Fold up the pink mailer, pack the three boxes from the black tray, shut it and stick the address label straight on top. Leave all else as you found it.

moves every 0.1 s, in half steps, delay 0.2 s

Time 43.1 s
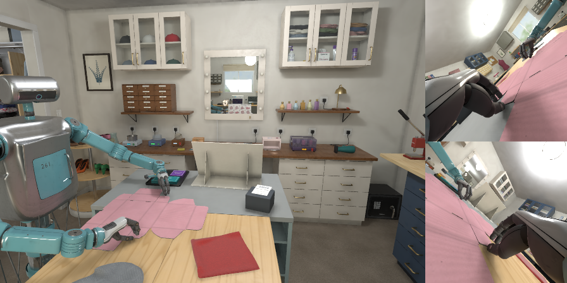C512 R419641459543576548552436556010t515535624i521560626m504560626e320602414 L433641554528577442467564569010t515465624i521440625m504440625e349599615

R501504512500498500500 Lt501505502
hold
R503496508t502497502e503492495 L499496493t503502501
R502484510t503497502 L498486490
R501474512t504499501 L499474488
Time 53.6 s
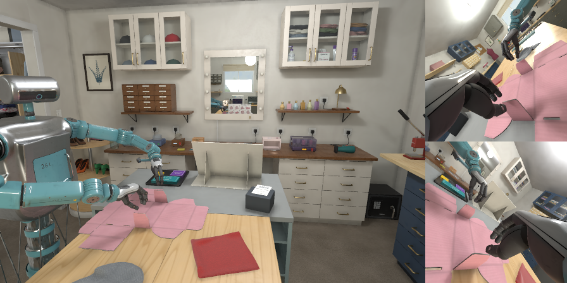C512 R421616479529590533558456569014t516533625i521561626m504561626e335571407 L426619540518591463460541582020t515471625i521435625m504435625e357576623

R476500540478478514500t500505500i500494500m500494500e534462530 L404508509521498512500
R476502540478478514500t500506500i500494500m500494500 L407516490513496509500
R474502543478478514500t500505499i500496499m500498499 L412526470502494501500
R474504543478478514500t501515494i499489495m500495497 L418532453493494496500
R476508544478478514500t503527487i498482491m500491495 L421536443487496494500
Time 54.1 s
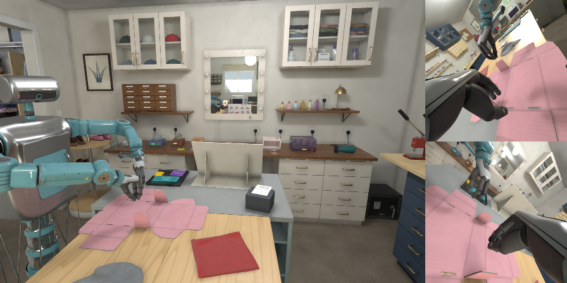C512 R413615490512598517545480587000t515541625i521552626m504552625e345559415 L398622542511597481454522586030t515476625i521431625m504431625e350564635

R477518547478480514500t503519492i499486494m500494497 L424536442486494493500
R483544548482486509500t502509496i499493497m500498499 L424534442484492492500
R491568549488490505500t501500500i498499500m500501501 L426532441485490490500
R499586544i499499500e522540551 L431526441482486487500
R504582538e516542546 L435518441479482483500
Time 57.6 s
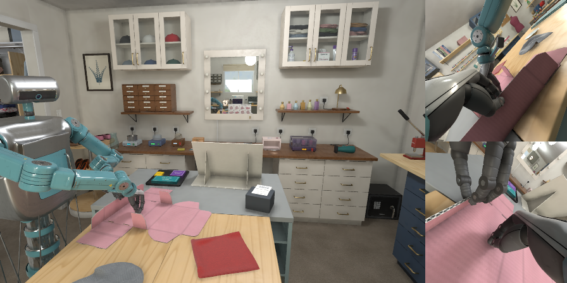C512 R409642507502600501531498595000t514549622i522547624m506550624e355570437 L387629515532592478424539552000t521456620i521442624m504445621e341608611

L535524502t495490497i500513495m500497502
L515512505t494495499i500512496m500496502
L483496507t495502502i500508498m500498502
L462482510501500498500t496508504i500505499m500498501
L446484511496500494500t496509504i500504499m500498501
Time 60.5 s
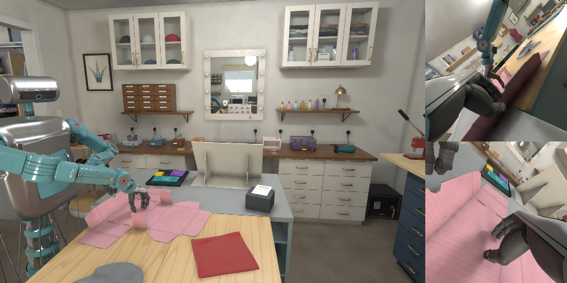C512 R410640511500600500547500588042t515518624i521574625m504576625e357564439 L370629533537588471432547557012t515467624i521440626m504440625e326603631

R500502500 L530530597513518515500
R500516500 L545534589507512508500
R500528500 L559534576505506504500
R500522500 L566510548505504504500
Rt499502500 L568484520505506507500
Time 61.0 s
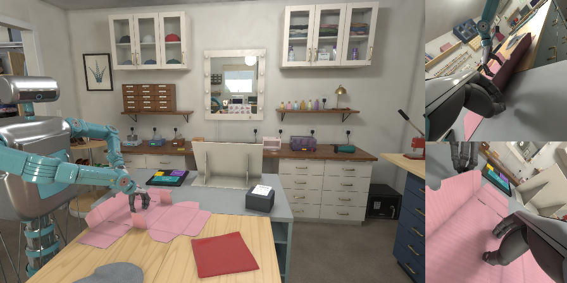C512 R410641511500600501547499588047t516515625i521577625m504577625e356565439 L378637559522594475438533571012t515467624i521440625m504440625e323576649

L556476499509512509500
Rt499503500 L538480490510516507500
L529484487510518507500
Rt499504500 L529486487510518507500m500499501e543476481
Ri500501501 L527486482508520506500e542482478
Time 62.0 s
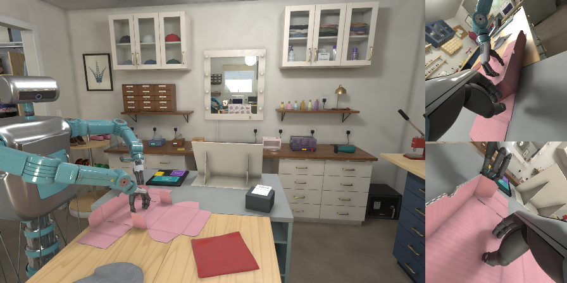C512 R410641511500600501547499588048t516515625i521577626m504577625e357566440 L397630558507599486458516590012t515467624i521440625m504441625e343564641

Rt498506499 L511496468504524502500
Rt498506499 L510498467504524502500
Rt498506499m500499500 L503502466505524503500
L498504468508524502500m500501500
Rt498507499 L495506469509524500500i500498500
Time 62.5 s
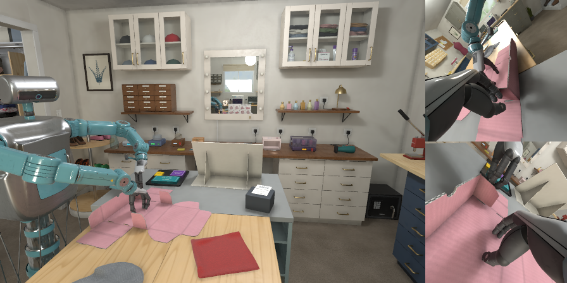C512 R410641511500600500547500588048t516515624i521577625m504578625e356566440 L399629549502599489481511598012t515467624i521441625m504439625e353566631

L494506468511522501500
Rt498507500i500501500 L483510463513520502500i500498500
Rt498506500 L471518459515516501500i500498501
L462520468511510501500e519490476
L465518481e505494494
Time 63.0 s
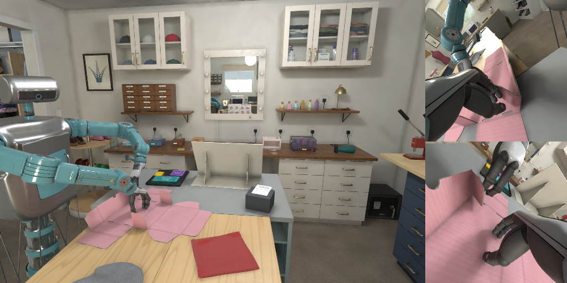C512 R410641511500600500547499588046t515517624i521577625m504577625e356566440 L395631539500600500500500600012t515467624i521440625m504440625e361566622

Rm499500500 L479510492
L497504501
L527490513496500500500
Rt498505500 L548480526493498501500
Ri500501500 L543482535491490500500i501501500
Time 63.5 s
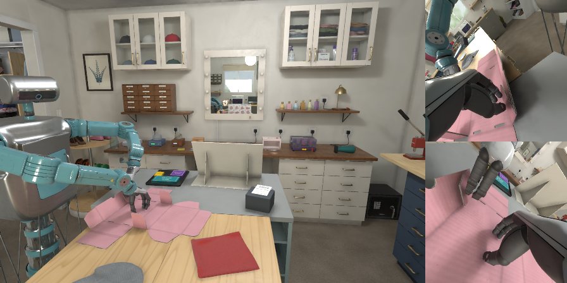C512 R410641511500600500547500588046t515517624i521577625m504577625e357566440 L390633537500600501502499600013t515467624i521438626m504440625e361565621

L527490536489480499500
Rm501500501 L518494536489476499500i500501499
Rt499504500 L516494535489476499500
L512490544489472499500
L507488550492472498500
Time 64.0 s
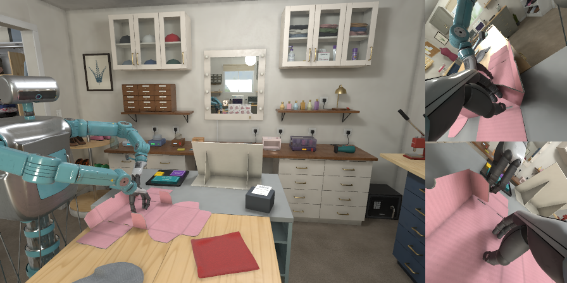C512 R410641511500600500547500588046t515517625i521578625m504577625e357566440 L399629546501600492488508599012t515467624i521440625m504440625e356566627

Ri500499500 L505492536496482498500
L503498513
Rm500501500
hold
R496516498500500500500t499505499i500498500m500497500 L500496504497500501500t500503500i500496500m500496500
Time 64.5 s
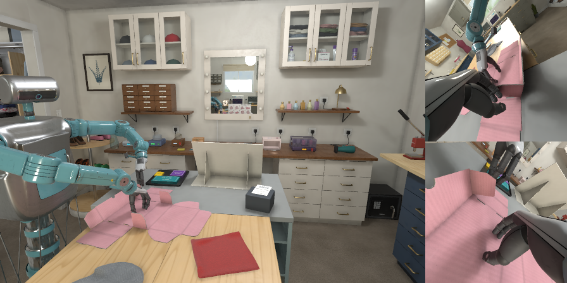C512 R411641511500600500547500588046t515517625i521578625m504577625e357566440 L400627554504599488473513595012t515467624i521440625m504440625e349565636

R490488497501508498500t500506500i500495500m500495500 L492474521494502499500t500509500i500491500m500491500
R483460498501518498500 L482452536487504498500t500513500i500487500m500487500
R477452497502526496500t500504500i500495500m500495500 L485456535479508497500m500490500
R468468498502532496500t500499500i500499500m500499500 L494474526470510497500
R468482498504534497500t501513498i500492499m500496499e493476479 L505488518469510496500
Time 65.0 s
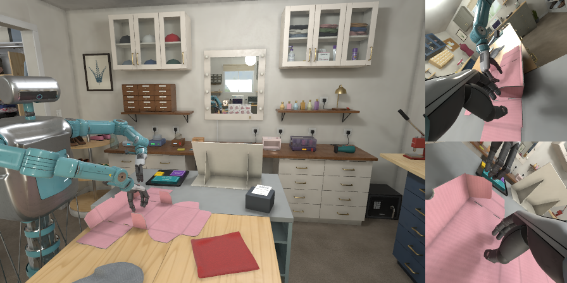C512 R408636510501600500555499583036t515522624i521573625m504572625e357560438 L398620558505598481475519595033t515477624i521429625m504429625e344564640

R471484499504536497500t500501500i500498500m500499500 L509492513467512495500e487520505
R472482498502538496500t501507498i500495499m500497499 L508494511467512495500
R472480498502538496500t500496501i500501501m500500501 L508494511467510495500
R471482499503536495500 L507494512469510496500
R471484499503536495500 L511496514470510494500e498540490
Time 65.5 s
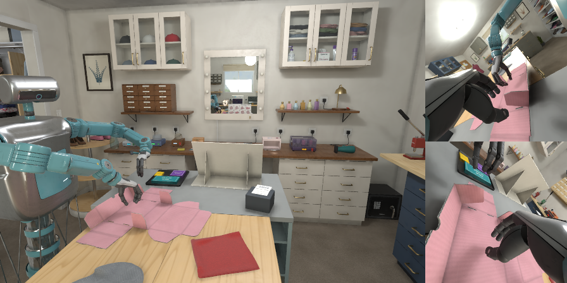C512 R400631510505600501579496562024t516529623i521567625m504569625e355554432 L399616562505588453485547587039t515480624i521426625m504426625e338568643

R472484498502536496500i500501500 L513508524470510494500e502550483
R472484498502536496500t500499500 L516526539471510495500e505556476
R471482499502536496500 L518546554481506497500e506558470
R469484500502536496500 L519558556e507554468
R470484498500534496500 L511542537e506534478
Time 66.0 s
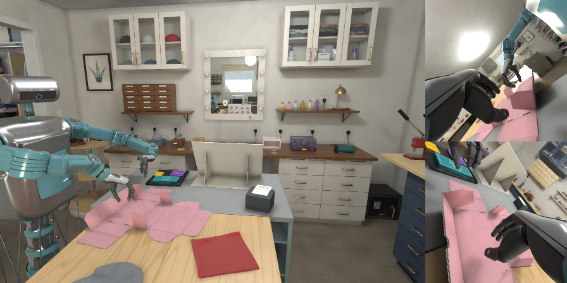C512 R392625509510599501595490529030t515525625i521569626m504569626e354558431 L403620570504571430496571571039t515480624i521426625m504426625e338583638

R470484498500534496500 L503518513
R470482498502536496500e511500532
R470484498501536498500e513492537
R467488504501536498500e514496545
R460496509500534496500e514508554
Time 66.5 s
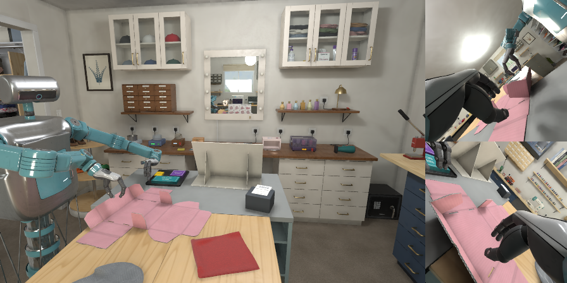C512 R385621509513599499599487499030t515525625i521569626m504569626e356559437 L404625575504571429496571571039t515480624i521426625m504426625e339587635

R445514526499524497500
R436530540500514500500
R456524530500508500500
R485510513
hold
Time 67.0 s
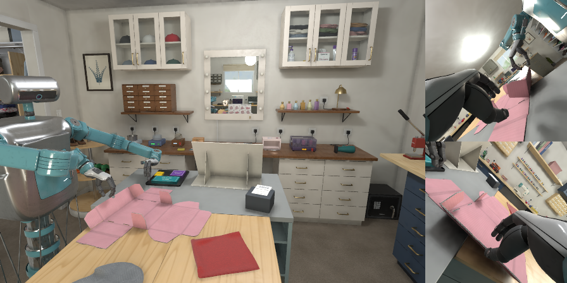C512 R371623514515599497596485477030t515524625i521569626m504569626e359564452 L404625575504571430496571571039t515480624i521426625m504426625e339587635

hold
R511522496
R519544494
R520546492
R514534494
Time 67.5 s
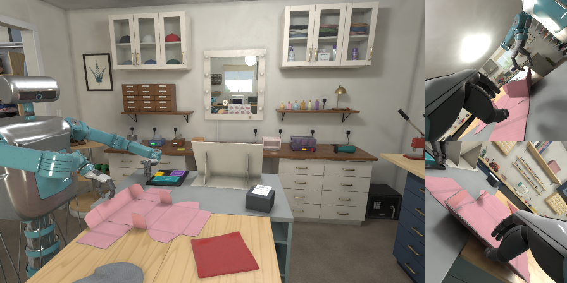C512 R372627515515599496596485476030t515524625i521569626m504569626e359566454 L404625575504571430496570571039t515480624i521426625m504426625e339587635

R508518497
Re501496498
hold
Rt500503500i500496500m500496500
Rt500506500i500494500m500494500
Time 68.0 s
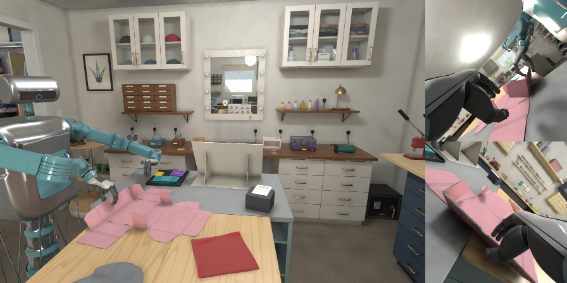C512 R375633514515599496596485476030t515524625i521569626m504569626e358570453 L404625575504571430495570571039t515480624i521426625m504426625e339587635

R500500500i500494500m500494500
Rt500505500i500494500m500494500
Rt500504500i500494500m500494500
Rt500505500i500494500m500494500
Rt500505500i500494500m500494500
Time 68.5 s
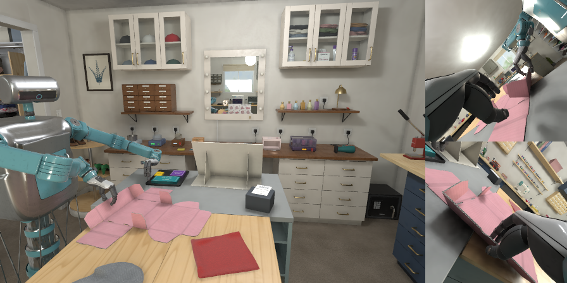C512 R375633514515599496596485476016t515531625i521562626m504561626e358569453 L404625575504571430495570571039t515480624i521426625m504426625e339587635

Rt500505500i500493500m500494500
Rt500505499i500493499m500494499
Rt500502500i500497499m500498499
Rt501513495i499491496m500495497
Rt503526489i498483492m501492495
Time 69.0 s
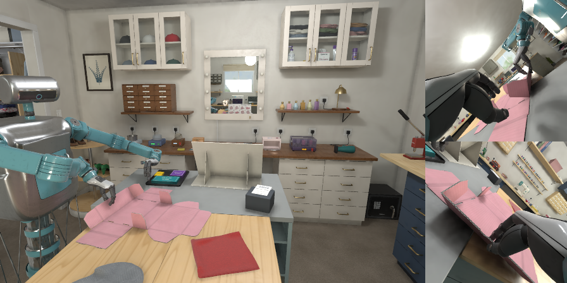C512 R375633514515599496596484476003t516536625i521554626m504554626e358569453 L404625575504571430495570571039t515480624i521426625m504426625e339587635

Rt504534482i498477488m501489493
Rt504531484m501489494
hold
hold
hold
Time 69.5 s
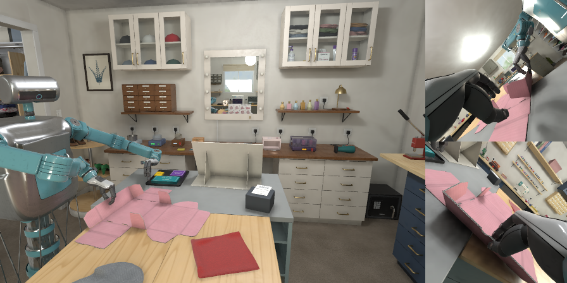C512 R375633513516599496596484476000t516540623i520553625m505553625e358569453 L404625575504571430495570571039t515480624i521426625m504426625e339587635

hold
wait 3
R499502493501496503500
R499498484501492503500
R502490470500488504500
R504482460502484505500
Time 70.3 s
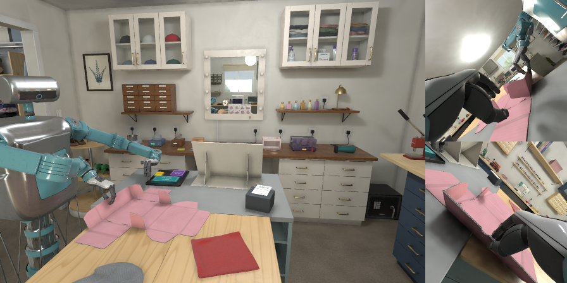C512 R375632513515599497596484478000t516540623i521553625m506552625e358569452 L404625575504571430495571571039t515480624i521426625m504426625e339587635

R507466454503482508500e489454428
R508458457502482510500
R508460466502486510500
R507468477500492509500
R505482489499496506500
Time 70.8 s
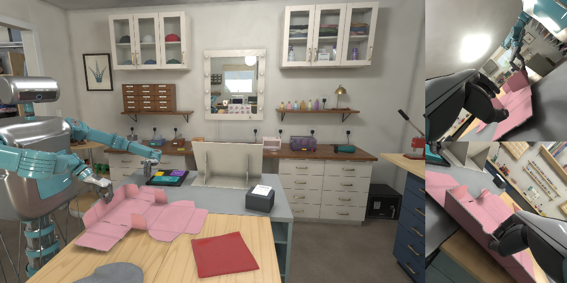C512 R376625502510600500599490492000t517540623i521553625m506552625e356560436 L404625574504571430495571571039t515480624i521426625m504426625e339587636

R504494497501498503500
hold
hold
Rt502529485 L504530500
L506558496e510542462
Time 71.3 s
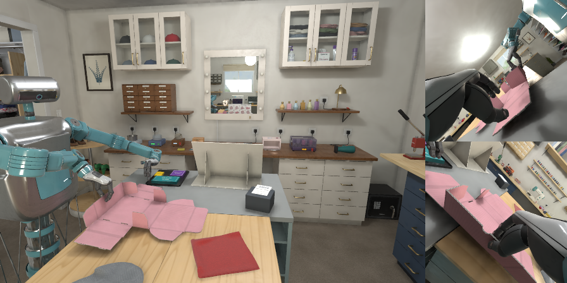C512 R377622500506600501600494495000t517540623i521553625m506552625e354556430 L404625575504571430495570571039t515480624i521426625m504426625e339587636

L503560481e507550459
L499546466e501540467
L494524448e496536476
R500502500 L492510440e489532481
R499518502499500497500 L493502459e492520489
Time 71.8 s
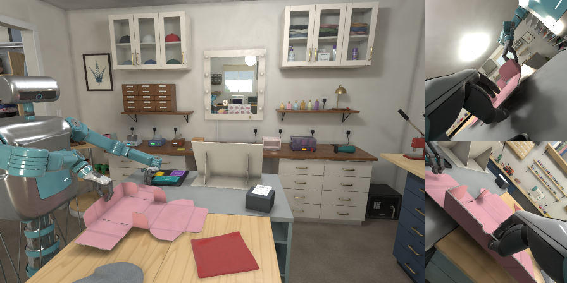C512 R377622500506600501600494495000t516540623i521553625m506552625e354556430 L405637569504571429496571571039t515480624i521426625m504426625e340596628

R499536502499502493500
R499546502497504492500
R499544502499502493500t501522490i499483492m499492496
R500528500t500508498i500494498m500497499e501516512
R500510500501500498500t500499500i501500500m501500500
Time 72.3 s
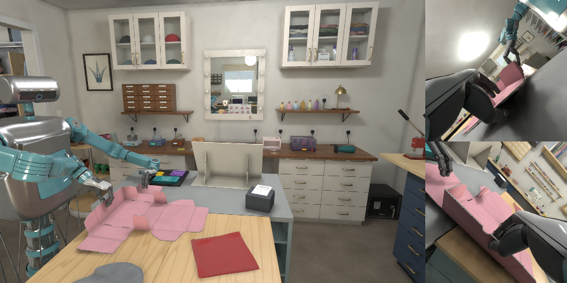C512 R377630500511599499599489493000t516540623i521553625m506552625e355561433 L404637563504571430496570571040t515481624i521426625m504426625e338600625

Rt501499500i501501500m501501500
Rt500499500i500502500m500502500
Rt500499500i500503500m500503500
Rt500495500i500508500m500507500
Rt500487500i500512500m500512500
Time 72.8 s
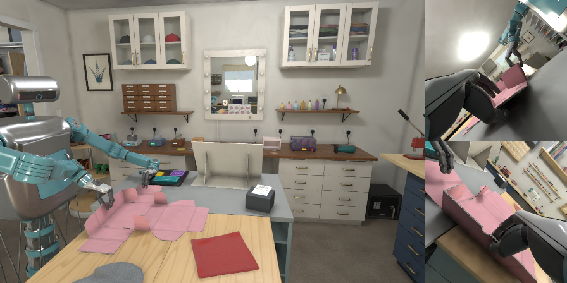C512 R377632500512599500599488493002t516537624i521555625m506554625e355563434 L404637563504571430496571571040t515481624i521426625m504426625e338600625

Rt499489500m499510500
Rt499494500m499507500
Rm499503500
Rm499501500
hold
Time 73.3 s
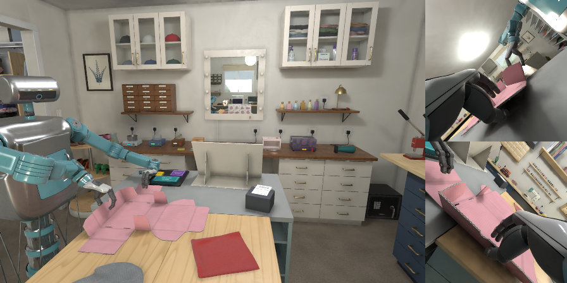C512 R377632500512599500599488493026t515526624i521567625m505567625e355563434 L404637563504571430496571571040t515481624i521426625m504426625e338600625

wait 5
R500494500t500502500i500497500m500498500 Lt500499501
R497460501500494500500t500504500i500495500m500495500
R496430503498484499500i500495500
R508438502499474502500t500499500i500495500m500495500
R524462501499466502500i500495500m500495500e483454463 Lt500500499
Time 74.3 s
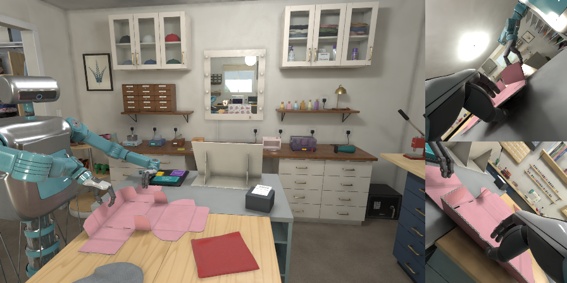C512 R377624501513599500599487498019t515529624i521563625m504563625e354558431 L404637563504571430496571571039t515480625i521426625m504426625e338600625

R534478499499462502500i500495500m500495500e480460459
R537482498500462500500i500494500m500495500
R537484498502462501500i500494500m500495500
R534486499501462503500i500494500m500495500
R537492498499464502500m500495500
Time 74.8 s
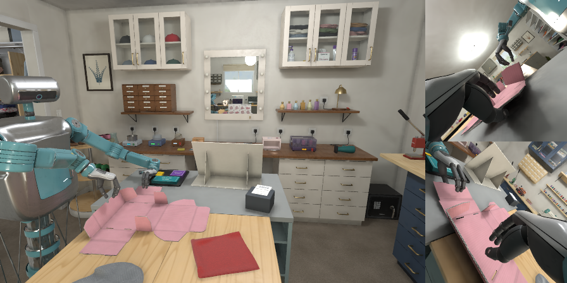C512 R385617501511599503594489532014t515527624i521555626m504556625e349549422 L404637563504571430496571571039t515481624i521426625m504426625e338600626

R538500499499464502500t500505499i500496498m500499499
R538506499498462504500t501517496i499490495m500496497e498476504
R538510499496462503500t500505500i501500500m500498500e505472516
R539512502496462503500t500502502i501503502e510468525
R539514502496462503500t500500502e515470534
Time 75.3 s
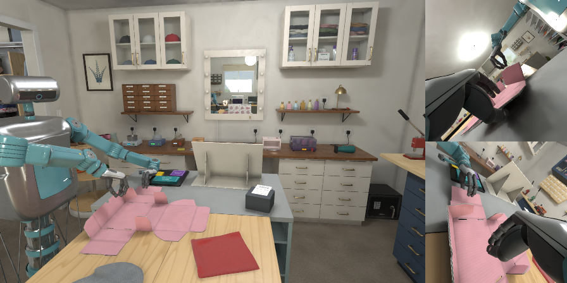C512 R394617501507600504580492559000t515535622i520546623m504551623e347545420 L404637563504571430496570571040t515481624i521426625m504426625e338600626

R540510500497464501500t500504500e515488529
R538510499497466501500t500506500e514530513
R538512499496466503500t500506500e511564501
R538514501496462503500t500505500
R538516501496460503500t501505498i499497498m500499499
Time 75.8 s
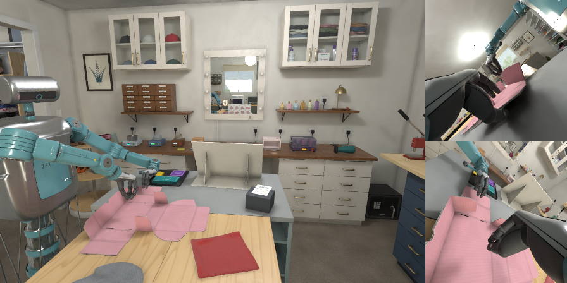C512 R405620501503600502554496584000t515539625i522550626m504550625e351546426 L404637563504571430496570571040t515481624i521426625m504426625e338600626

R538518501496462503500t502518493i498488495m500495498
R533542501497466501500t502515494i498489496
R526572502497474501500t501506498i500495498m500499499
R515582501498484499500t501501499i501498499m500501500
R507574499t501501499
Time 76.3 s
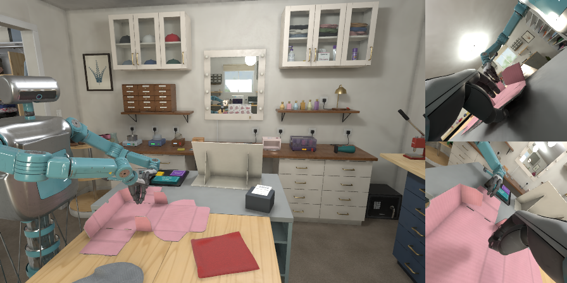C512 R414630501500600500525500597000t514542624i520550625m504548624e355565436 L404637563504571430496570571040t515481624i521426625m504426625e338600626

R503558499
R500542500e500518513
R500522500t501506498i500499499m501499500 L501494503
R498522499t502519493i499491496m501495498 L502486505
Rt504530485i498484491m501491495 L504472502
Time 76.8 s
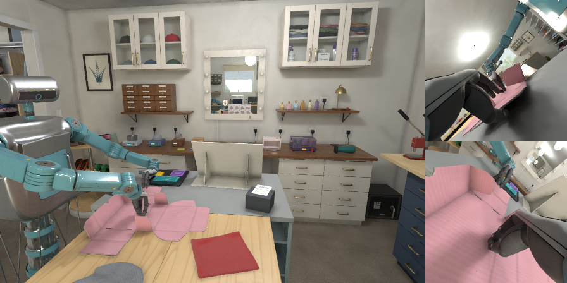C512 R415641501501600500523499597000t514539624i521548625m504549624e355572440 L403637563504571430496570571040t515481624i521426625m504426625e338600626

Rt504532483i498483490m500491495 L502458492
Rt504530483i498484490 L501446485
Rt505529484 L502440479
Rt507528485 L499438470
Ri499484491 L498442463e505480513
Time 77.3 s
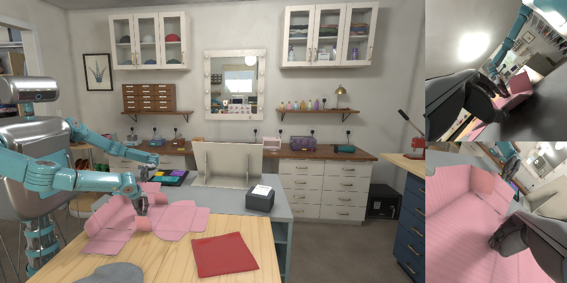C512 R415642501500600500523500597000t512544622i520546623m503546623e356572441 L403625560504571430496570571040t515482624i521426625m504426625e337597630

L497446456
Rt507528486 L495450451
L493456445t500498500
Rt507528486i498483491 L493462441
L495470437
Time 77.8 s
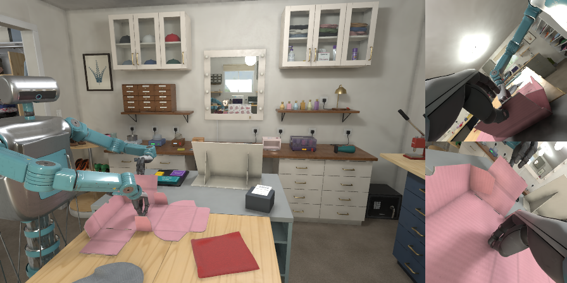C512 R415642501501600501523499597000t512545622i521546623m503546623e356572441 L401611548504571430495570571041t515482624i521426625m504426625e339593631

L493478437e520498483
L492486438t501498500e520500483
L492492438e520504478
Rt507528485 L495500442t501498500e516508477
L496504449498500499500e514508476
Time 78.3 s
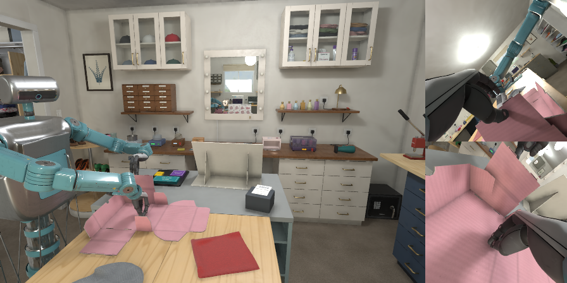C512 R415642501501600501523499597000t512545622i521546624m503547623e356572441 L399605533504571430496570571040t515481624i521426625m504426625e343593628

L498506468
hold
L506500528
L512498566
L516506590
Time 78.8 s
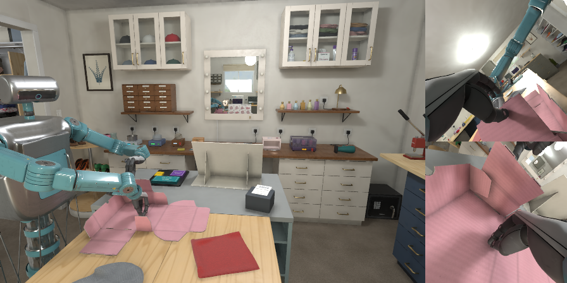C512 R415642501501600501523499597000t512545622i521546624m503547623e355572441 L398605526504571429496571571039t515480624i521426625m504426625e346594624

L518516596
L518530596e475492528
L516540595t500501500e480494523
L517526597e485490522
L517500597t500502500i500498500m500498500e489480522
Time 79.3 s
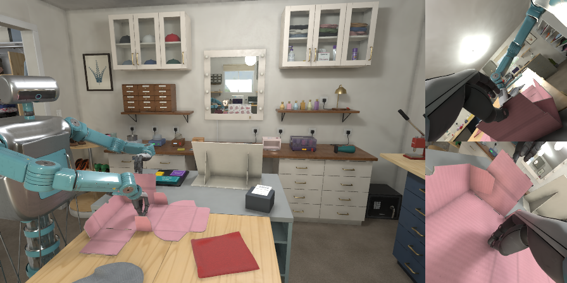C512 R415642501501600501523499597000t512545622i521546624m503547623e355572441 L401609549505571429496571570039t516480624i521426625m504426625e340592631

L511484577506492505500t500508500i500493500m500493500
L501482543513484509500t500513500i500488500m500488500
L491486505517478511500t500516500i500484500m500484500
L486488478518474513500
L485492463520472514500i500494500m500494500
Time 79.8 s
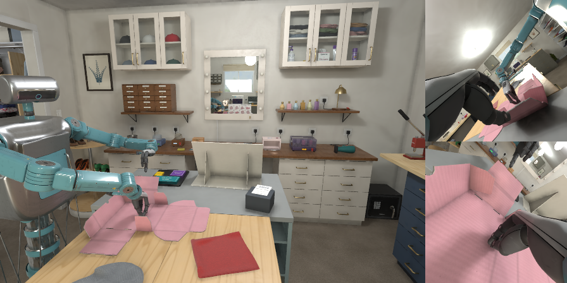C512 R415642501501600501523499597000t512545622i521546624m503547623e355572441 L403608567507575434488566574058t515490625i521416625m504416625e334587638

L484492461520472514500
L484490461519472511500
L484490461519472511500
L489492472512480508500
hold
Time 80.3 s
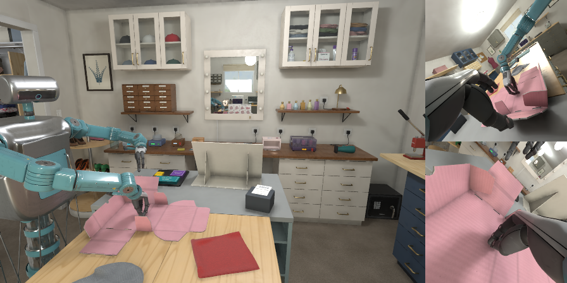C512 R415642501501600501523499597000t512545622i521546624m503547623e355572441 L398606558512587452461549578076t515499624i521408625m504408625e330576645

hold
hold
hold
hold
L495500484508488506500
L485496466516478512500
